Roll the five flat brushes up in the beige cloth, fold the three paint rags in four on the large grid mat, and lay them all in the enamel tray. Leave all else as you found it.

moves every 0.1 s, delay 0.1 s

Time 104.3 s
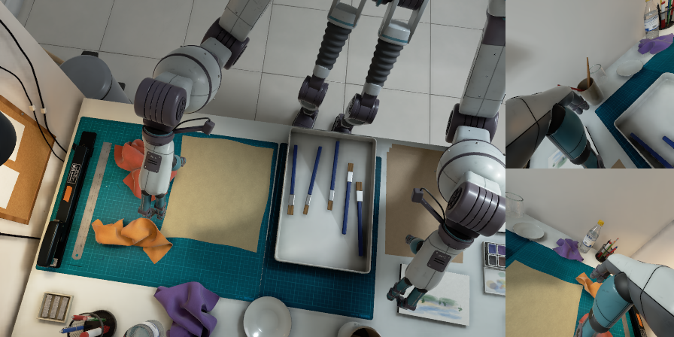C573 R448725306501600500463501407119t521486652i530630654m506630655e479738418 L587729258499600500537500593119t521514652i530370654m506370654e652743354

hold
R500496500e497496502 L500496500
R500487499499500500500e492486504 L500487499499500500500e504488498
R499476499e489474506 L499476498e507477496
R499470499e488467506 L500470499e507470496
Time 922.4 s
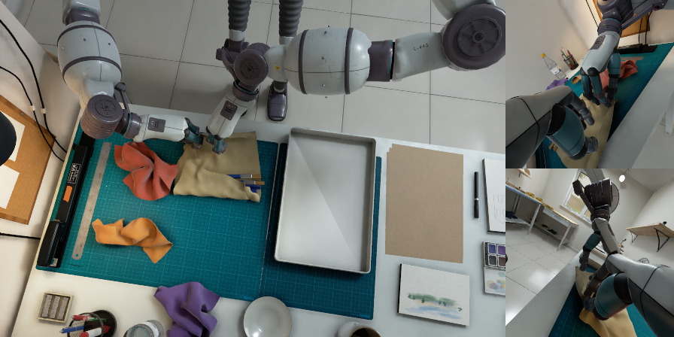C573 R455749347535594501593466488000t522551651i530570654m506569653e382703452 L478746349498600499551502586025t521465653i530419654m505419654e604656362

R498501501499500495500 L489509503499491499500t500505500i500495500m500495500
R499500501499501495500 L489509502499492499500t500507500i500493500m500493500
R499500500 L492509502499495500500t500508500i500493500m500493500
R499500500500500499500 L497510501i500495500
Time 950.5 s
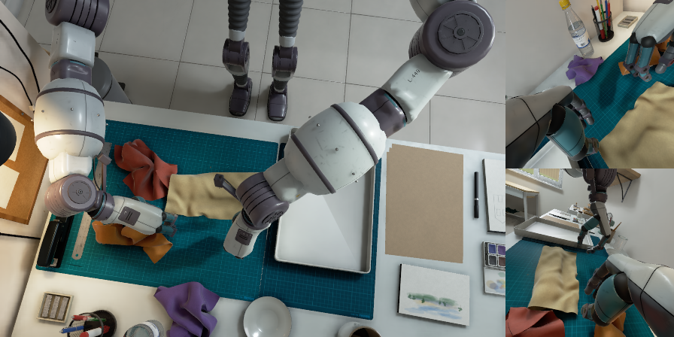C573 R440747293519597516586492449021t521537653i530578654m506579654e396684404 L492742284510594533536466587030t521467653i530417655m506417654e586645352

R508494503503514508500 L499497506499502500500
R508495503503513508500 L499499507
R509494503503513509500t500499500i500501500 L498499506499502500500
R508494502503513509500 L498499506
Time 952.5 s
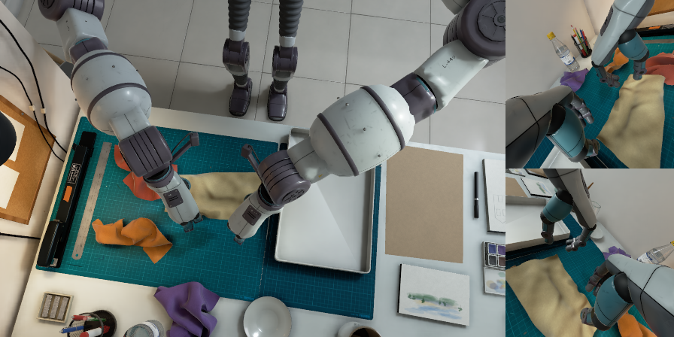C573 R458739300497598521533521408036t521530653i530586654m506587654e391686410 L496737291511598519562478576036t521470653i530414655m506414654e602641356

R522499509495506498500t500498500i500501500m500501500 L516492499496515506500t500501500i500499500m500499500
R522499509495506499500t500496500i500504500m500504500 L516492499496515506500t500505500i500496500m500496500
R522500509496507500500t500498500i500501500m500502500 L517493499496515505500t500501500i500499500m500499500
R522502509496506500500t500495500i500505500m500505500 L515494501497515505500t500505500i500496500m500496500
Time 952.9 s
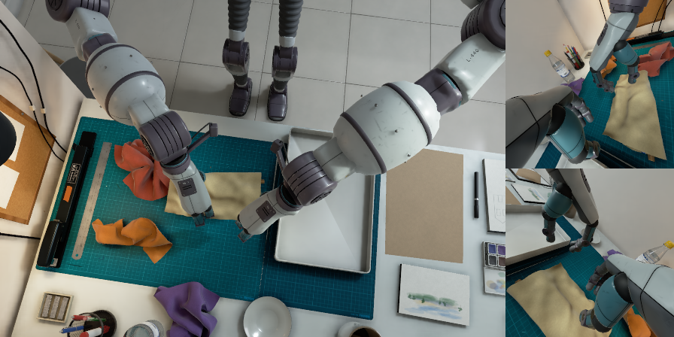C573 R467739303501599514525513404043t521526653i530590654m506590654e393691414 L502733290507599510579489561042t521473653i530410655m506410655e612641360

R521505509497506500500t500498500i500501500m500501500 L514495502498514506500t500501500i500499500m500499500
R521507510498505501500t500496500i500504500m500504500 L513497503498514506500t500504500i500496500m500496500e514505509
R521508510498505501500t500499500i500501500m500501500 L513497503498514505500t500501500i500499500m500499500
R521507510497506501500t500495500i500505500m500505500 L514497503498514505500t500504500i500496500m500496500
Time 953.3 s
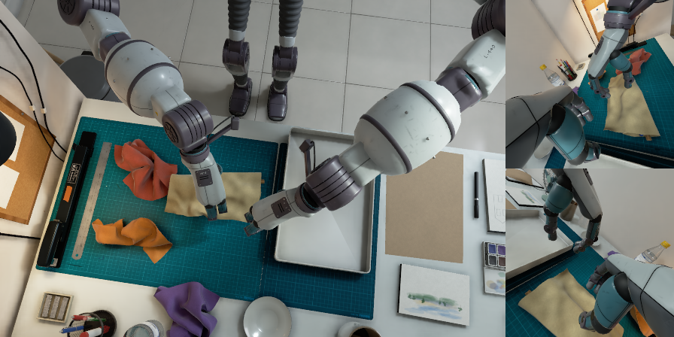C573 R477740307502600508515508401051t521522653i530594654m506594654e397696416 L509731290500600504591499541049t521477653i530407655m506407655e619643364

R522507510498506501500t500499500i500501500m500501500e513510502 L514497504498514505500t500501500i500499500m500499500
R522507510498506501500t500496500i500504500m500504500 L514498504498515506500t500504500i500496500m500496500
R521506509497505501500t500499500i500501500m500501500 L514496503498515506500t501501500i500499500m500499500
R522508510498505501500t500495500i500505500m500504500 L514498503498514505500t501504500i500496500m500496500
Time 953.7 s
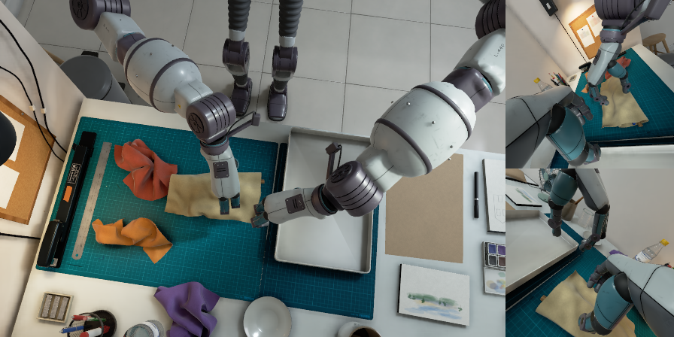C573 R484743311501600505507505400057t521519653i530597654m506597655e403700417 L513729292494600501597506524055t521479653i530404655m506404655e623647368

R519507510498505501500t500493500i500507500m500507500 L513498503498513504500t500507500i500494500m500494500
R512503506t500490500i500510500m500510500 L508498502499509503500
R504502502t500489500i500510500m500511500 Lt500504500
Rt500489500i500510500m500510500
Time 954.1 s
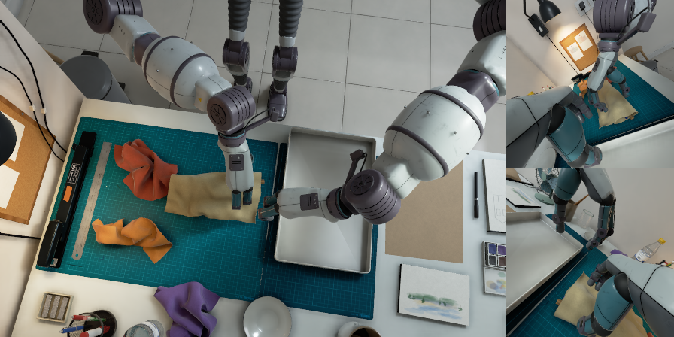C573 R493745315501600502500502400072t521512653i530605654m505605655e408705419 L519728293486599499599514503068t521486653i530398655m505398655e625651371

hold
R500500500
hold
L501500500
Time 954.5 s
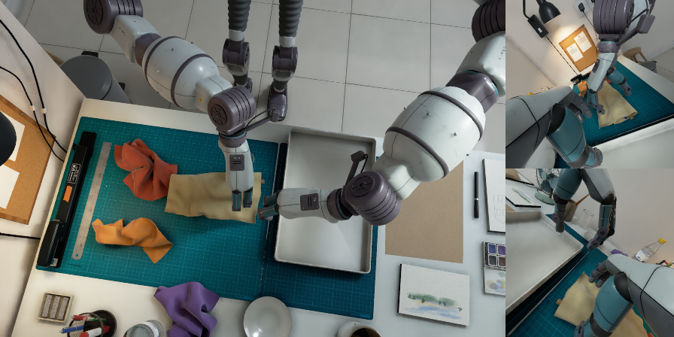C573 R493746314501600502500502400092t521502653i530614654m505614655e409705419 L519728293486599499599514503070t521487653i530397655m505397655e625651371

R500500500500501500500
hold
hold
R499505500
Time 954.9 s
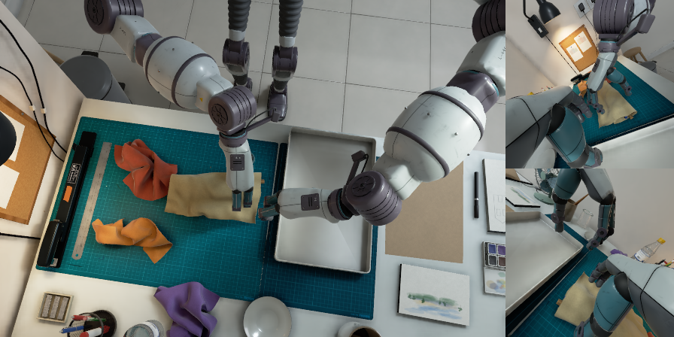C573 R493745314501600502499502400093t521501653i530615654m505615655e409705419 L519728293486599500599514503070t521487653i530397655m505397655e625651371

R499510501
R498513501
R498512500
R499510500
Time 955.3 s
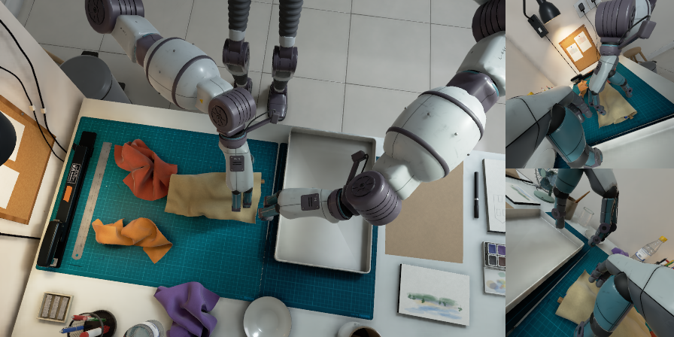C573 R493749315501600502499502400093t521501653i530615654m505615655e409706420 L519728293486599500599514503070t521487653i530397655m505397655e625651371

R500508501499500500500t501501500
R500506501
R500506500499500500500
R500507500499500500500e498500501
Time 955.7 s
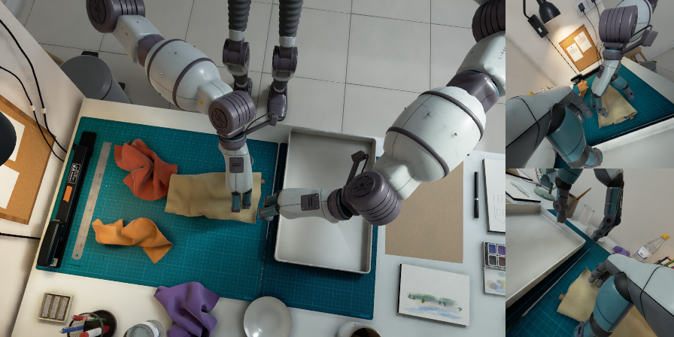C573 R492752315500600501499501400093t521501653i530615654m505615655e409707421 L519728293486599500599514503070t521487653i530397655m505397655e625651371

R500507501
R500504500499500500500
R500501500
hold
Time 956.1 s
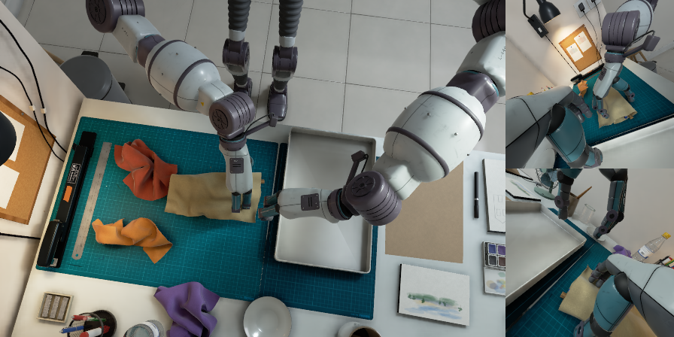C573 R492755315500600500499500400092t522502653i530615654m505615655e409707422 L519728293486599500599514503070t521487653i530397655m505397655e625652371

Rt500502500i500498500m500498500
Rt500503500m500499500
hold
R500500501t500503500i500497500m500498500
Rt500503500m500499500
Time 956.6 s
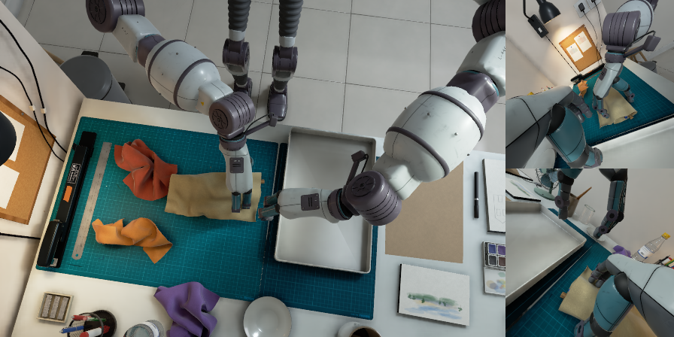C573 R492755315501600500499500400089t522504653i530613654m505614655e409707422 L519728293486599500599514503070t521487653i530397655m505397655e625651371

R500500501
R500500501t499502500i500497500m500498500
Rt499502500i500498500m500499500
Rt500503500i500498500
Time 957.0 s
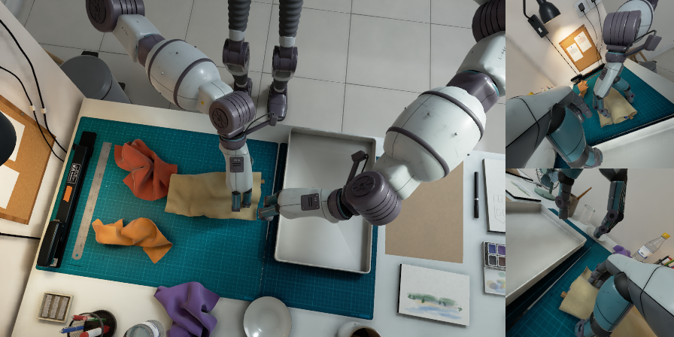C573 R492755315501600500499500400083t522507653i530609654m505612655e409707422 L519728293486599500599514503070t521487653i530397655m505397655e625651371

R500500501t500503500i500497500m500497500
Rt500501500i500499500m500499500
Rt500502500i500498500m500499500
Rt500502500i500498500m500499500
hold
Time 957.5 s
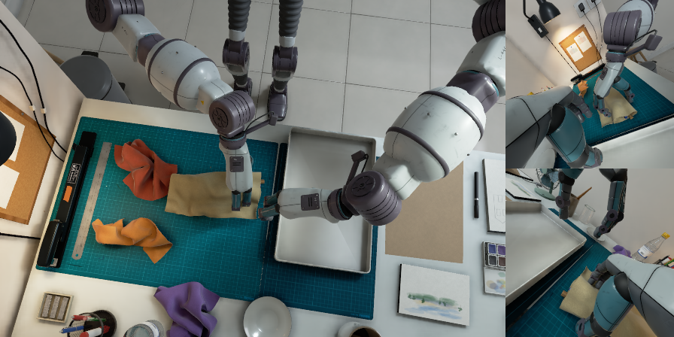C573 R492755315501600500499500400078t521510653i530607654m506610655e409707423 L519728293486599500599514503070t521487653i530397655m505397655e625651371

R500500501t500502500i500498500
Rt500502500m500499500
R500501501t500502500i500498500
R500500501t500502500m500498500
R500500501
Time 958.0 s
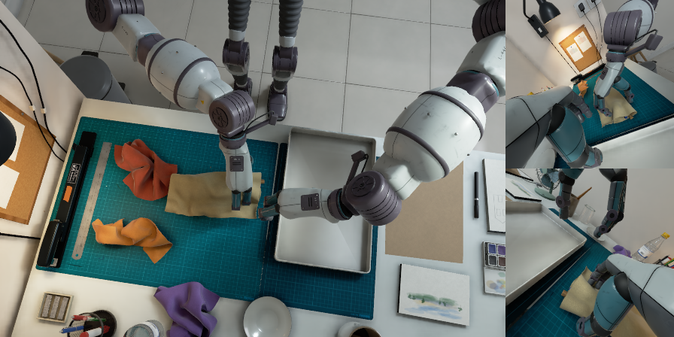C573 R492755316501600500499500400074t522512653i530604654m506609655e408707423 L519728293486599500599514503070t521487653i530397655m505397655e625651371

R500500501t500502500i500499500
Ri500499500m500499500
R500500501i500498500m500499500
Rt500501500m500498500
Rt500501500
R500500501i500499500
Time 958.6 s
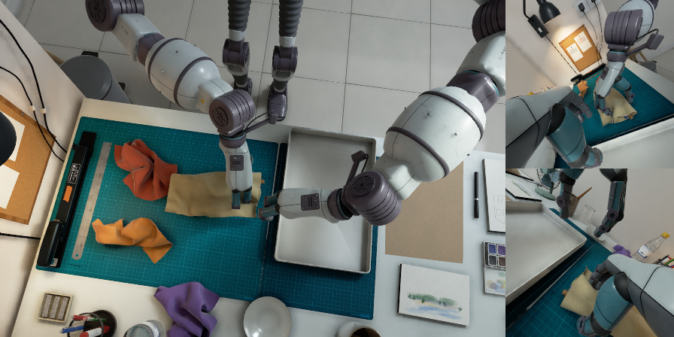C573 R492755316501600500499500400069t522514653i530602654m506606655e408708423 L519728293486599500599514503070t521487653i530397655m505397655e625651371

Rt500502500i500499500
Rm500499500
Ri500499500
R500500501
Rt500501500i500498500m500499500
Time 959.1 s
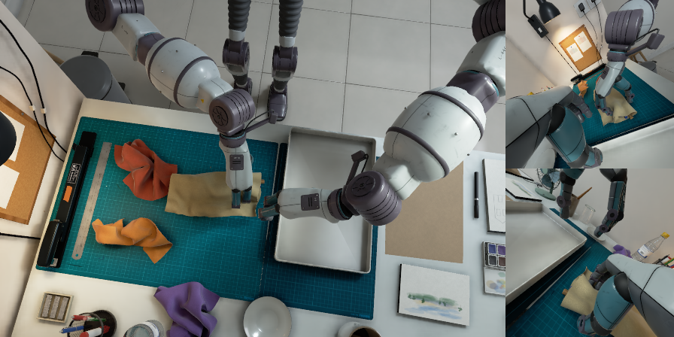C573 R492755317501600500499500400066t522516653i530601654m506605655e408708423 L519728293486599500599514503070t521487653i530397655m505397655e625651371

hold
Rm500499500
Rt500501500
Rm500499499
Ri500499500
